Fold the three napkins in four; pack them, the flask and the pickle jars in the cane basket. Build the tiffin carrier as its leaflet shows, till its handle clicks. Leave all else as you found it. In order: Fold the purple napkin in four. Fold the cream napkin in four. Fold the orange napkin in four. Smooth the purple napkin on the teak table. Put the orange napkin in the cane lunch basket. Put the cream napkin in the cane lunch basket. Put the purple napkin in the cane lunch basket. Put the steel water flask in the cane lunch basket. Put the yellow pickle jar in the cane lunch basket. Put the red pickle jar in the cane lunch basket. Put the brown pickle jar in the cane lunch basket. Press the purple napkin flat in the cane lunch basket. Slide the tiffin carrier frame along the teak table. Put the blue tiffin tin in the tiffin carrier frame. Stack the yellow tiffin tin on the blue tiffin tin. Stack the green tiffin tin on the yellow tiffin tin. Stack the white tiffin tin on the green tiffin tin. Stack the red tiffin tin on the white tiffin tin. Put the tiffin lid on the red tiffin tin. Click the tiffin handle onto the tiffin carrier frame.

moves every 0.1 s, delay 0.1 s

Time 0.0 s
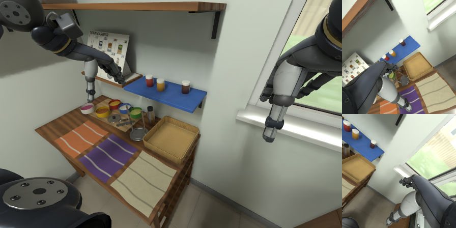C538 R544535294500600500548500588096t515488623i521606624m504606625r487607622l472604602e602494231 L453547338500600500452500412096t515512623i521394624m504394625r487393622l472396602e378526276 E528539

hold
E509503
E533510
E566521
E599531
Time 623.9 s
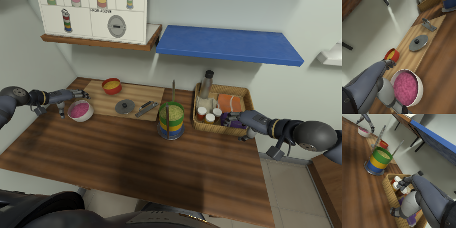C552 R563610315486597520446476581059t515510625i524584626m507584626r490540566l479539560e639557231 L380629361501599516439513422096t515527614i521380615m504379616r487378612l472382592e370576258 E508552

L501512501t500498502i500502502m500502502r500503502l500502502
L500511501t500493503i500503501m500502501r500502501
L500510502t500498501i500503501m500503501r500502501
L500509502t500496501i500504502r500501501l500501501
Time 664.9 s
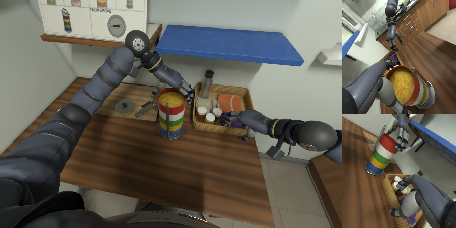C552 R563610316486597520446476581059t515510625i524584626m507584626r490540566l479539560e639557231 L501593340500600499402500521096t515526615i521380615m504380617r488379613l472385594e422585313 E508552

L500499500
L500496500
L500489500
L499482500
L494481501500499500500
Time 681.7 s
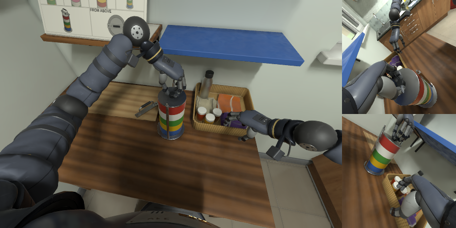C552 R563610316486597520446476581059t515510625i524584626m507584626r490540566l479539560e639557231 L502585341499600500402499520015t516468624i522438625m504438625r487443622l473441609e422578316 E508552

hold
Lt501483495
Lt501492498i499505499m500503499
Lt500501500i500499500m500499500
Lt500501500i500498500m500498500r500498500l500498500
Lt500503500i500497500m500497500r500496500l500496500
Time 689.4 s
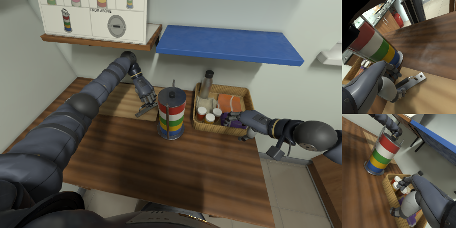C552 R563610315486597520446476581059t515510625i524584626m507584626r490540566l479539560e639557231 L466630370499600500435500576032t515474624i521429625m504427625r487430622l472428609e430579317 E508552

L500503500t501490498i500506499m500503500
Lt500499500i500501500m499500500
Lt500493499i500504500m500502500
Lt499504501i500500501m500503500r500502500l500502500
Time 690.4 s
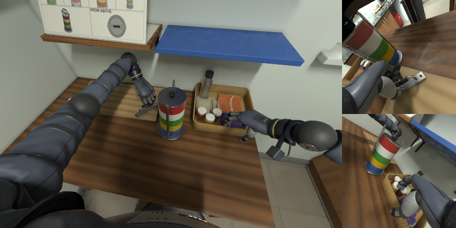C552 R563610315486597520446476581059t515510625i524584626m507584626r490540566l479539560e639557231 L466631370500600500435500576018t515468624i521437625m504434625r487437622l472435609e431579317 E508552

Lt500496500i500506500m500505500r500506500l500506500
Lt500496500i500506500m500505500r500506500l500506500
Lt500501500i500501500m500506500r500506500l500506500
Li500500499r500500499l501506500
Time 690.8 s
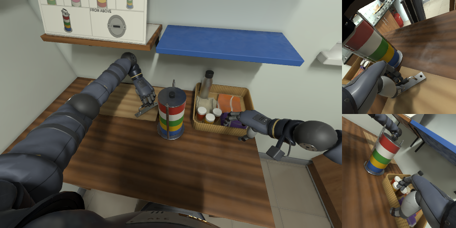C552 R563610316486597520446476580059t515510625i524584626m507584626r490540566l479539560e639557231 L466631370500600500435500576011t515466625i521441626m504440625r487443622l472442609e431579318 E508552

Lm500506500
Lt500492498i500505499m500501499r500502499
Lt501485496i500509498m500502498r500501500
Lt502478492i499512496m500504497
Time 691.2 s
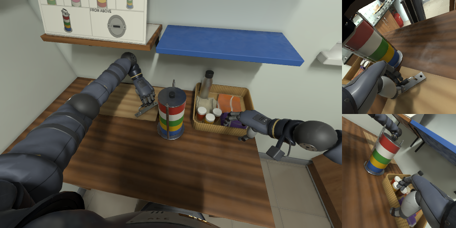C552 R563610316486597520446476581059t515510625i524584626m507584626r490540566l479539560e639557231 L466631370500600500435500576010t515467625i521443625m504443626r487444621l473447609e431579318 E508552

Lt502478492i499512496m501506497r501502499
Lr501503499
Lt502481493
Li500513495
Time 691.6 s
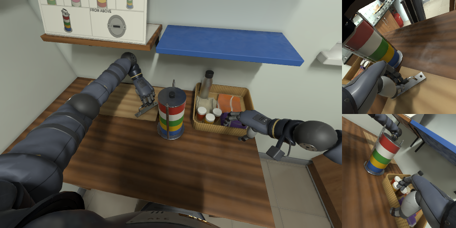C552 R563610316486597520446476580059t515510625i524584626m507584626r490540566l479539560e639557231 L466631370500600500435500576007t515465624i521443626m505443625r488445621l473447609e431579318 E508552

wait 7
Lt501490497i499506498m500503499r500501500
Lt501500500i500501500m500501500r500501500
Lt500502500i500498500m500498500r500498500l500498500
Lt500503500i500497500m500497500r500497500l500497500
Lt500503500i500496500m500496500r500495500l500495500
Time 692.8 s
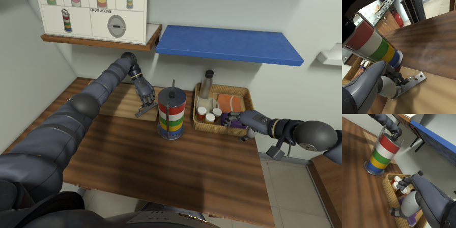C552 R563610316486597520446476580059t515510625i524584626m507584626r490540566l479539560e639557231 L466631370500600500435500576011t515467624i522441626m505441625r488444621l473446609e431579318 E508552

Lt500505500i500492500m500494500r500491500l500490500
Lt500503500i500494499l500491500
Li499497499l500492500
Ll500495500
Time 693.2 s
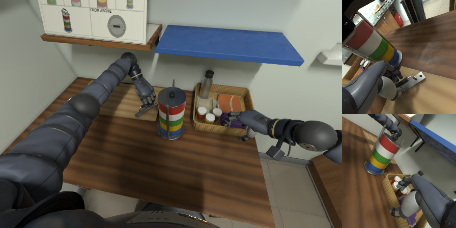C552 R563610315486597520446476581059t515510625i524584626m507584626r490540566l479539560e639557231 L466631370499600500435500576021t515471624i522434625m504435625r488436621l473436609e431579317 E508552

hold
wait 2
L500500500
L500502500500500499500
L500504501
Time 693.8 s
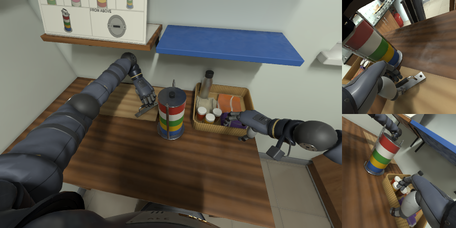C552 R563610316486597520446476581059t515510625i524584626m507584626r490540566l479539560e639557231 L466631370500600500435500576022t515471624i521435625m504435625r488435621l473433609e431579317 E508552

L500504500
L500503500
hold
L500500500
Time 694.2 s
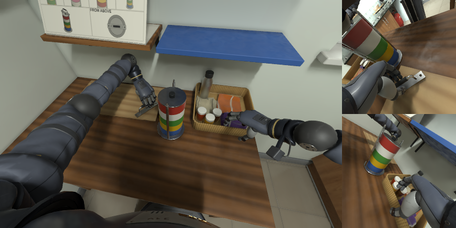C552 R563610316486597520446476581059t515510625i524584626m507584626r490540566l479539560e639557231 L466632370500600500435500576022t515471624i521435625m504435625r488435621l473433609e431580317 E508552

hold
Lt500494500i500504500m500505500r500504500l500505500
hold
Li500504500m500505500r500504500l500505500
Lt500495500i500505500m499506500r500504500l500506500
Lm500501500r500504500l500506500
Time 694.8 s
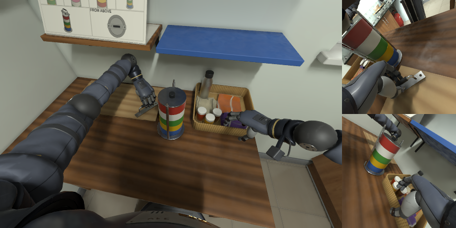C552 R563610316486597520446476581059t515510625i524584626m507584626r490540566l479539560e639557231 L466632370500600500435500576012t515466625i521439625m504440626r488439621l473438609e431580317 E508552

Lt500501500i500505500r500505500l500506500
Lt500494498i500502499m500503498r500501500l500503500
Lt501486495i500505498m500505498r500501499
Lt502478492i500508497m500507498r500502499
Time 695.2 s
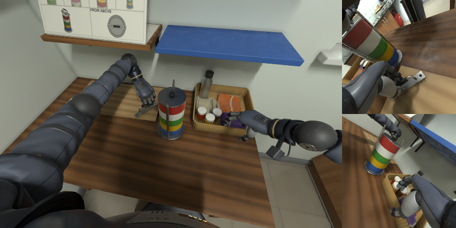C552 R563610316486597520446476581059t515510625i524584626m507584626r490540566l479539560e639557231 L466632370500600500435500576011t515467625i521441626m504441625r488442622l472445610e431580318 E508552

Lt502479492i499510496m500506498
Lt501480493r500501500
Lt501481493i499511496m500507497r500502499
hold
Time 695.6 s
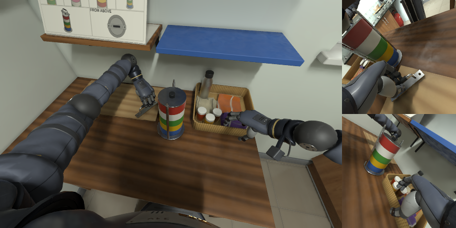C552 R563610315486597520446476581059t515510625i524584626m507584626r490540566l479539560e639557231 L466633370500600500435500576008t516464624i520440625m504442626r487442621l472445610e431580317 E508552

hold
hold
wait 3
Lt500482493i500512496
hold
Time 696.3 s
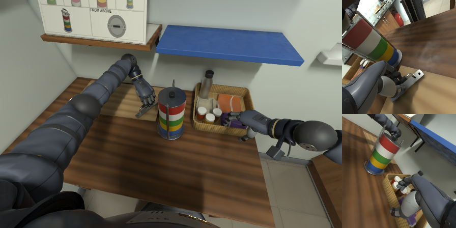C552 R563610315486597520446476581059t515510625i524584626m507584626r490540566l479539560e639557231 L466633370500600500435500576008t516464624i521440625m503442626r487443621l472445610e431580317 E508552

hold
L500494500
L500489499500499500500
L498488495500497500500
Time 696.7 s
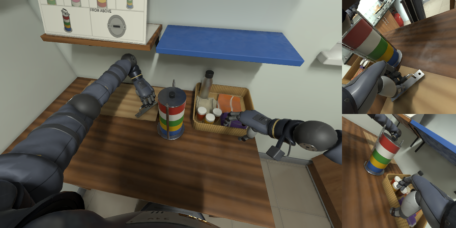C552 R563610315486597520446476581059t515510625i524584626m507584626r490540566l479539560e639557231 L466631370500600500435500576008t516464624i521440625m503442626r487443621l472445610e431579317 E508552

L495490490500495500500
L494492488500493500500t499482493m501507497r500501500
L494495487499492500500e477508489
L494497486499491500500e476508488
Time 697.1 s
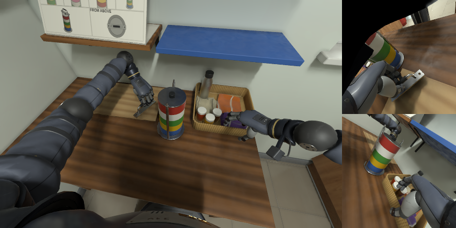C552 R563610315486597520446476580059t515510625i524584626m507584626r490540566l479539560e639557231 L465627366500600500428500570008t516464624i521440625m504442626r487443621l472445610e421583313 E508552

L494498486500491500500
L494499486500491500500
L494499486500491500500
L493499486500491500500
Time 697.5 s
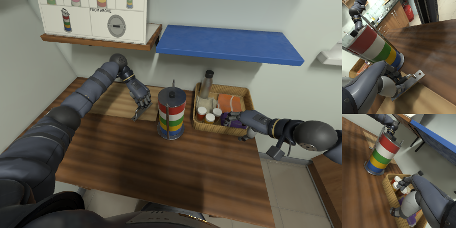C552 R563610315486597520446476580059t515510625i524584626m507584626r490540566l479539560e639557231 L462626360500600500420500559008t516464624i521441625m504442626r487442621l472445610e411587307 E508552

L493499486500491500500
L494499486500491499500
L495499487499492499500
L495499488499493500500
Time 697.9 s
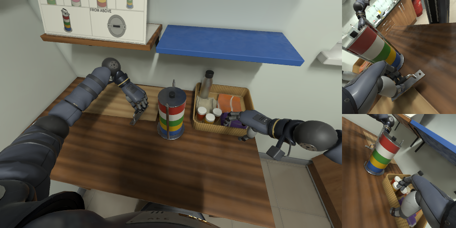C552 R563610316486597520446476580059t515510625i524584626m507584626r490540566l479539560e639557231 L459626354500600500412500548008t516464624i521441625m504442626r487442621l472445610e403590300 E508552

L495499489500493500500
L495499490500493500500
L496499491500495500500
L498500495500497500500t498482494r501502499
